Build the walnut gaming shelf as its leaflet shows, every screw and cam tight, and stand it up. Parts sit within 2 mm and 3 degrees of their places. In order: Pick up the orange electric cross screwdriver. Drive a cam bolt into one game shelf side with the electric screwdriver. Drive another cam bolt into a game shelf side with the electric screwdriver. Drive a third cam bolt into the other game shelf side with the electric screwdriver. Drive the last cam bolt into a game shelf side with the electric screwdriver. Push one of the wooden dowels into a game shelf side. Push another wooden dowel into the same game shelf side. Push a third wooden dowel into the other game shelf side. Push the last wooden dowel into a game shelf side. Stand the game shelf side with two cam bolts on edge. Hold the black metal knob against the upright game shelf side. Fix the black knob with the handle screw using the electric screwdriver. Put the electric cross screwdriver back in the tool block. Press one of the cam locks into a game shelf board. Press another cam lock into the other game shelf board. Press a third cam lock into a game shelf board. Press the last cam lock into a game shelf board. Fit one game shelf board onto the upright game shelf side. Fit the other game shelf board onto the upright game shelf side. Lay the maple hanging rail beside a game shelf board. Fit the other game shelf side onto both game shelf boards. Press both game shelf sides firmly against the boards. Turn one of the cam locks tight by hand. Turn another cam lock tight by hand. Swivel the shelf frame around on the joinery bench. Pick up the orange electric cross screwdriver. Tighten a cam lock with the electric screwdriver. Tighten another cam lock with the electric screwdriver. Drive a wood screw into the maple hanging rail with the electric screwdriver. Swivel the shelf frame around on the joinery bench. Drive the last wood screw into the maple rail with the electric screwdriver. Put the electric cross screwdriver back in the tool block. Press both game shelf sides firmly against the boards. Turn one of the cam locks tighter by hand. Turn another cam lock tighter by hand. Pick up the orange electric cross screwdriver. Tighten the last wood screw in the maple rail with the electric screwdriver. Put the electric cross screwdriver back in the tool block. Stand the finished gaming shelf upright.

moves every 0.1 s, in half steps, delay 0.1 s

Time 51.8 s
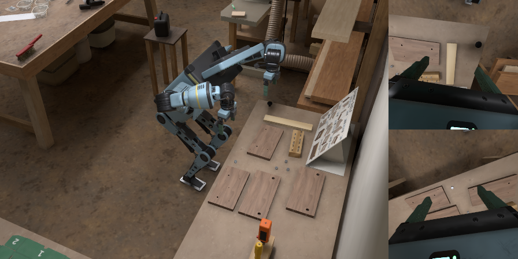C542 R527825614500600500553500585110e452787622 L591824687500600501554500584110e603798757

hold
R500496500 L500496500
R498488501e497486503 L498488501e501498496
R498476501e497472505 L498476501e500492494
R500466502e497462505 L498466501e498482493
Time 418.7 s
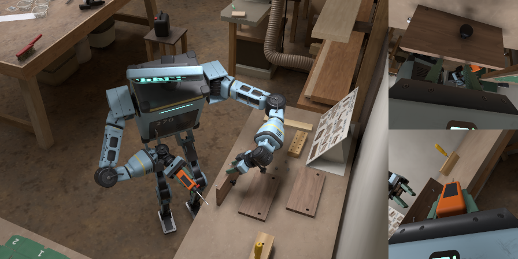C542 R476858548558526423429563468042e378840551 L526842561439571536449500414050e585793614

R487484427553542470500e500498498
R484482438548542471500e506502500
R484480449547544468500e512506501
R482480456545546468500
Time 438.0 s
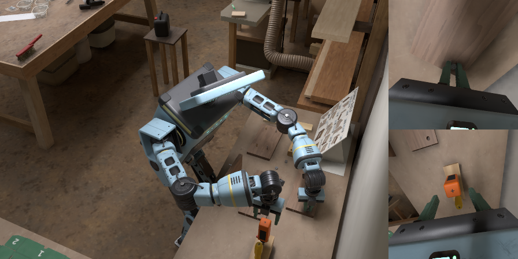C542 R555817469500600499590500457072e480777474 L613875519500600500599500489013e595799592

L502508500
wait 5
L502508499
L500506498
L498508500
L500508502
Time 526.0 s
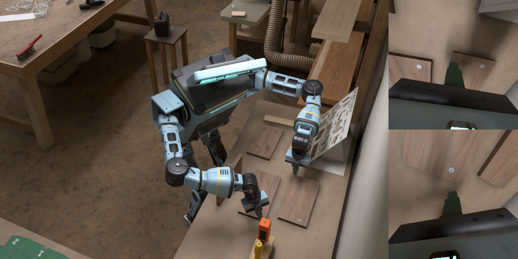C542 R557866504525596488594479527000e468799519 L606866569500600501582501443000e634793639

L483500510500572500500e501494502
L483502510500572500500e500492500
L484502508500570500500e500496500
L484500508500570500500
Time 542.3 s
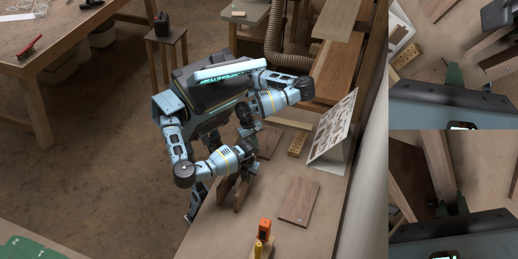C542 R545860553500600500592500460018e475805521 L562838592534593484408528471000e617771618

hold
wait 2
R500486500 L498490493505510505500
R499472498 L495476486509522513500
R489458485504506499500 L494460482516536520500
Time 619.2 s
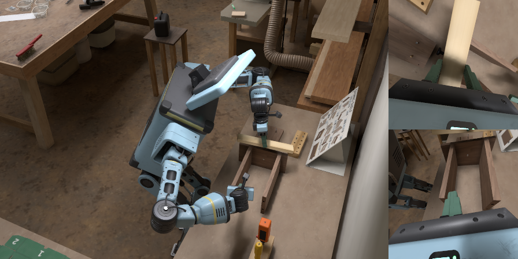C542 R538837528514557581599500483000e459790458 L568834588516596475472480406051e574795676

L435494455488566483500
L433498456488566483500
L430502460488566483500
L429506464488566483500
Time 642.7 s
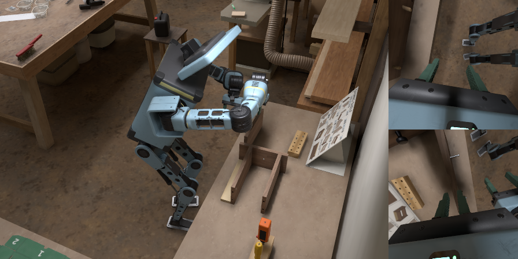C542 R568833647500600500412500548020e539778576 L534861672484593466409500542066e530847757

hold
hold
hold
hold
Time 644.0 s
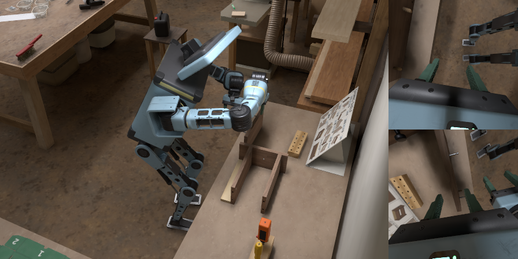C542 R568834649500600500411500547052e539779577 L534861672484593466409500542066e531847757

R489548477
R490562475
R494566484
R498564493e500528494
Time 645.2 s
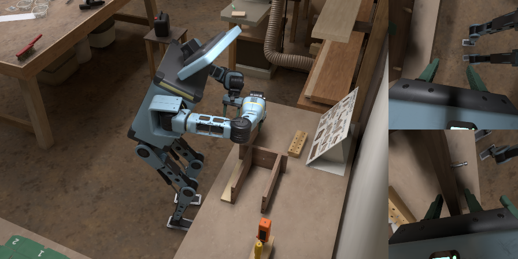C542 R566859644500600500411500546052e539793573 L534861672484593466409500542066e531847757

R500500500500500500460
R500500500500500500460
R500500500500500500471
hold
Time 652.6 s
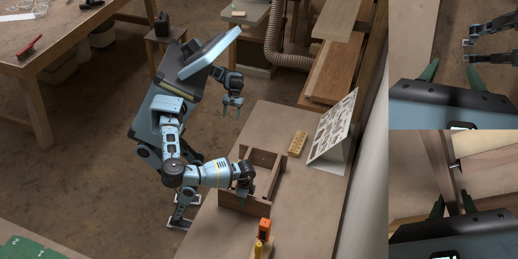C542 R539859522499600500539500592038e464792512 L535861671484593466409500542066e531847757

R500448500
R500434502
R500426502
R502426499500500500512
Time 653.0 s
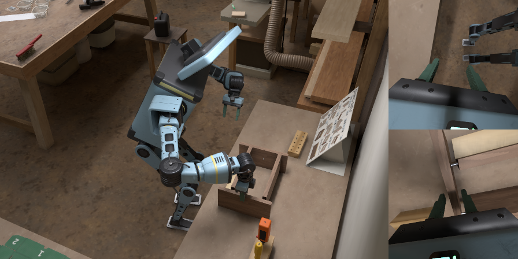C542 R539847522500600500539500592038e463791512 L534861672484593466409500542066e531847757

R519434490500500498500
R534446486
R527470490
R509492496
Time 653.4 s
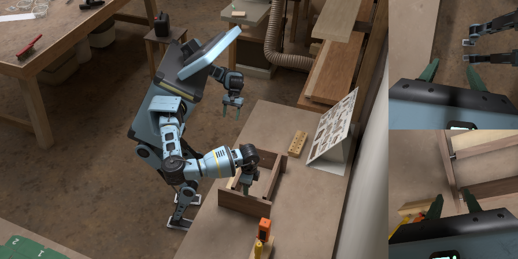C542 R544834520501600500539500592050e467788513 L534861672484593466409500542066e531847757

hold
hold
hold
hold
R495514503
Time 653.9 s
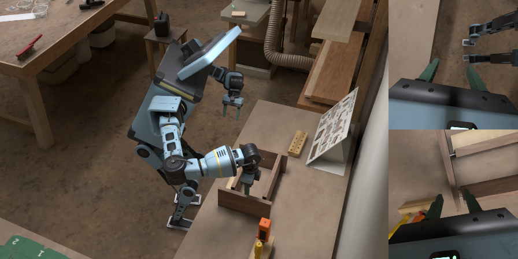C542 R545833520501600500539500592050e468788513 L534861672484593466409500542066e531847757

R488530505
R480548507500502500500
R477560509
R486564507
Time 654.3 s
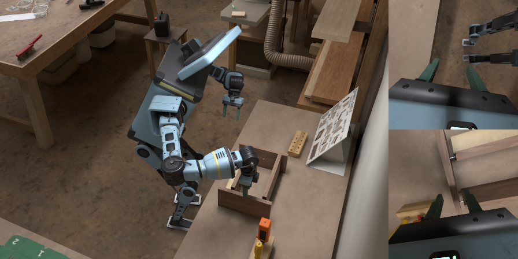C542 R542840521501600500539500592050e465789513 L534861672484593466409500542066e531847757

R497562503
R502556500
R500550500
R500536500
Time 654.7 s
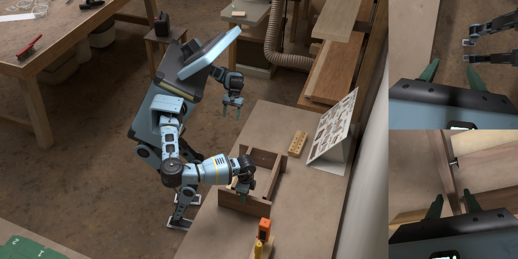C542 R540854522501600500540500592050e464793512 L535861672484593466409500542066e531847757

R500522500e506496500
hold
hold
hold
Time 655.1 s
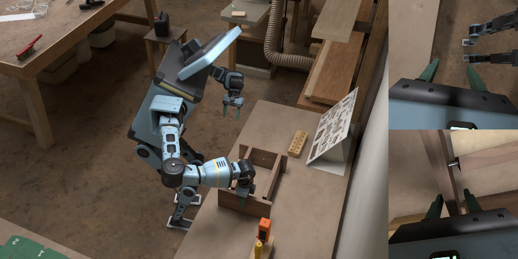C542 R540859522501600500539500592050e464792512 L535861672484593466409500542066e531847757

R500500498500500500460
R500500498500500500460
R500500500500500500460
R500500502500500500471
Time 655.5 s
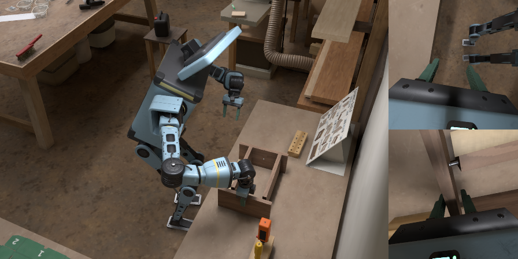C542 R540859522501600500540500592029e464792512 L534861672484593466409500542066e531847757

hold
hold
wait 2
R505500512
R509500523500500500500
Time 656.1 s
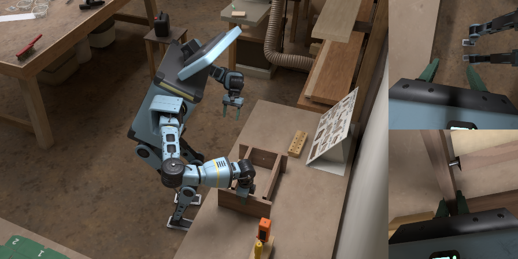C542 R540859522500600499540500592018e465792512 L534861671484593466409500542066e531847757

R516500535
R517500539
R514500528
R507500514
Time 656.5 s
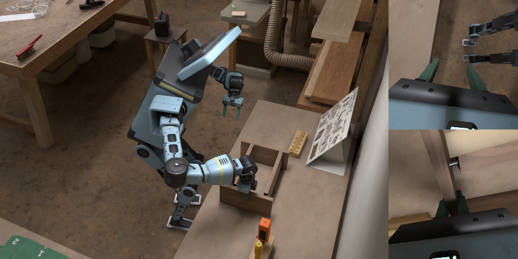C542 R543859527500600499540501592018e468792513 L534861671484593466409500542066e531847757

hold
hold
R500500500500500500500
hold
hold
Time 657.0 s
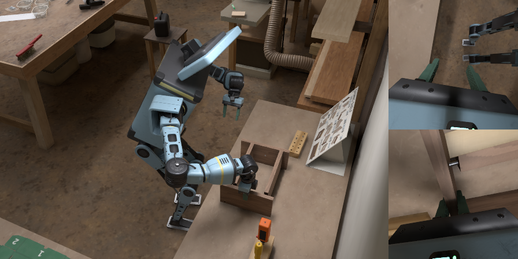C542 R543859528500600499540500592018e468792513 L534861672484593466409500542066e531847757

hold
R501500502500500500520
hold
hold
hold
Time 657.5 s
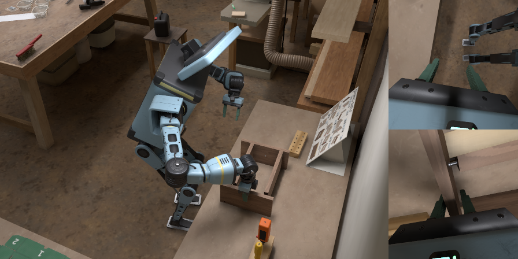C542 R543858528501600499540500592038e469793513 L535861672484593466409500542066e531847757

hold
hold
R500486502 L509482498493496502500
R501472502 L518460494484490504500
R501452502 L532432489473482508500
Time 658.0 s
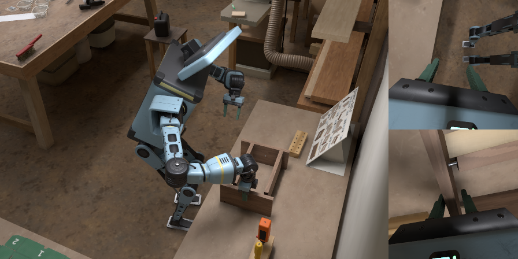C542 R543857528501600499540500592038e468792513 L536859671484591462408501540066e531847757

R500436502 L541412485464476512500
R498432500 L543406486464474512500
R498440500 L540414489467476510500
R498458500 L531438491473484508500
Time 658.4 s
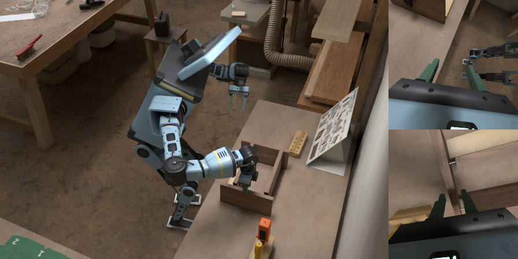C542 R543843528501600499540500592038e468790513 L544840668486578439403501523066e532844760

R500474500 L520462495484490504500
R500488500 L509482496493496502500
hold
hold
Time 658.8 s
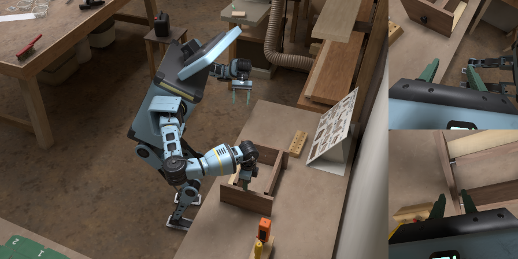C542 R543838528501600500540500592038e468789513 L548833668488571430401500517066e533844760

hold
B501498497
B502493489
B504485478
B507477468
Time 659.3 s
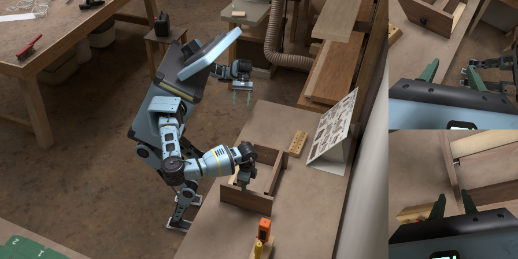C542 R541838525500600499542501591038e466789511 L548833664486571430402500519066e534844758

B508472460
R501502496 B509469456
B509469455
B508471458
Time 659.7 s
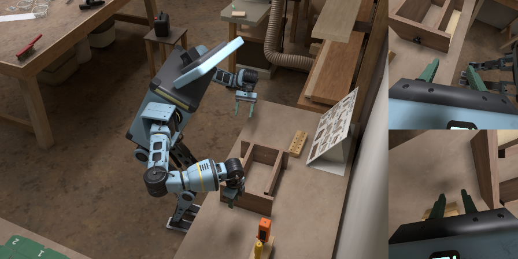C542 R521838499500600499554500584038e445789496 L549833635477571433406500533066e548844729

B507475465
B505482474
B503490484
hold
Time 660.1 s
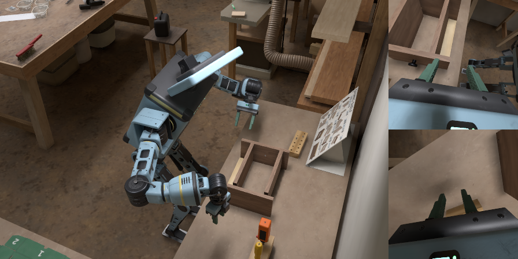C542 R508839485501600500561500579038e431789488 L547833618471571436409500541066e555844712

hold
hold
hold
hold
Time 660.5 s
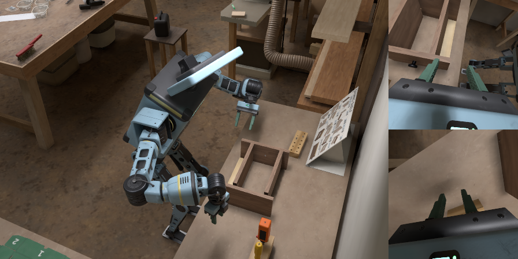C542 R508838486500600499561500579038e431789489 L547833619471571436409500541066e555844713

hold
hold
R501502515504512501462 L511520499500500500460
R502504532508526502500 L520540495500498500460
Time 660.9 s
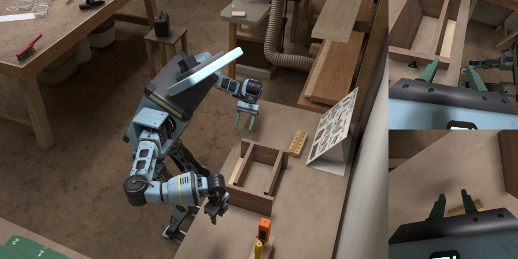C542 R508838486500600500562500578038e431789489 L547833619471571435409500541066e555844713

R506504551514540503500 L524546496500498500460
R508506566517554504500 L524542496498498500460
R509508572517560504500 L513526497500498500464
R510506575519560505500
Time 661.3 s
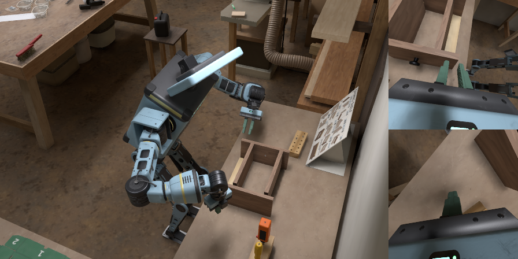C542 R510840498499599510585495553000e433789488 L552843618472570435408500539014e550847715

R510506575519560505500 L500500500
R510508575519562505500
R511506573519562505500
R511506573520560503500e494500500
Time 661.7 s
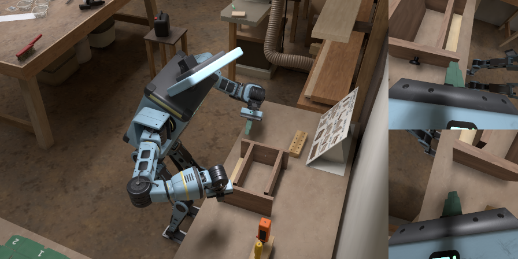C542 R512841516504597526600495502000e434791488 L552843618472571435408500539000e550847715

R512506569518558502500e494498500
R510504560517552504500e500496500
R508504543514538503500e500500500
R506502526508524502500
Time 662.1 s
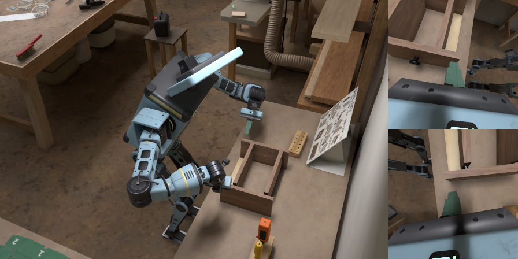C542 R515842529513593534594499465000e434791488 L552843618472571435408500539000e550848715

R503500513
hold
R500500500500500500500
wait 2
R500516500 L499520498
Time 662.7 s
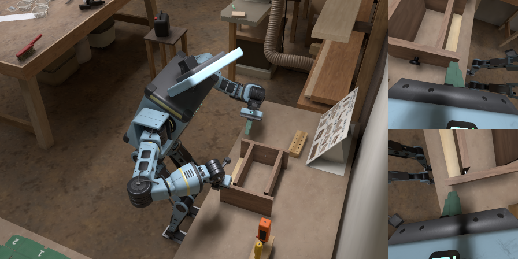C542 R515842531514593534592500461000e434791488 L552843618472571435408500539000e551847715

R501534502 L499542496
R503556505500502498500 L500564494
R503570505 L500576494498502500500
R503574505 L498582493
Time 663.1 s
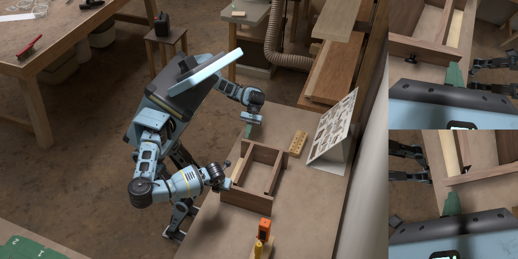C542 R515849532515593534592500460000e434793488 L552851617472571435408500539000e547850716

R503572505 L498578493
R503568505 L498564493
R503562505 L496546491
R504540509 L495524486
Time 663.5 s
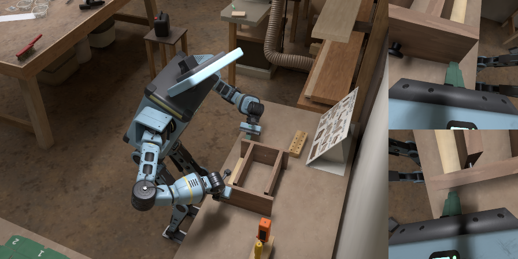C542 R515865533515593534592500460000e437797488 L551868616471570435408500540000e539855718

R505514514 L494508482
R506502516 L492500482
R508500518 L489498477
R511500523 L486496472
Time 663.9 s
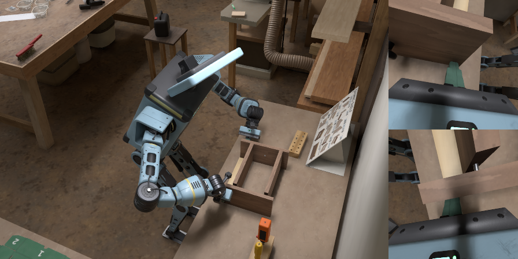C542 R516871535515593533592500460000e439799488 L550871613472571435408500540000e538856716

R513500530 L483496469
R516500537 L482498467
R517500541 L482498467
R518500542
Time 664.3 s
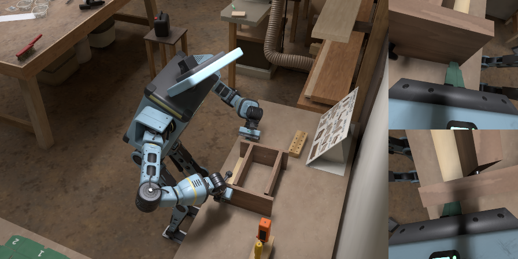C542 R517871535514594530591500459000e441800488 L550871612473573437408500539000e539857714

R518500544
hold
hold
hold
